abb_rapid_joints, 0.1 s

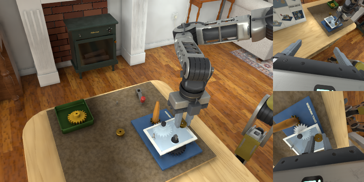R joints 46 59 -47 114 -108 101 161, 394 -286 69, 0 0 -100, -89 45 0, 26. L joints 48 42 -26 142 -105 89 17, 354 79 256, 41 -62 -67, -85 -52 -4, 110. Torso joints 461. Base. Camera 854 -58 601, -55 -53 -64, -72 69 4
T_ROB_R: MoveAbsJ [46.0,59.3,-47.2,113.5,-108.2,100.7,161.3], vmax, fine, tool0;
T_ROB_R: g_MoveTo 26.3;
T_ROB_L: MoveAbsJ [48.2,41.9,-25.9,142.3,-105.1,88.8,17.3], vmax, fine, tool0;
T_ROB_L: g_MoveTo 110.0;
Set_torso [461.3];
Set_base [0.0,0.0,0.0];

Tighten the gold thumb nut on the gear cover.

T_ROB_R: MoveAbsJ [45.9,59.3,-47.1,113.3,-108.2,100.8,162.3], vmax, fine, tool0;
T_ROB_R: g_MoveTo 0.0;
T_ROB_L: MoveAbsJ [48.2,41.8,-26.0,142.2,-105.1,88.8,17.3], vmax, fine, tool0;
Set_base [-0.1,0.0,0.0];
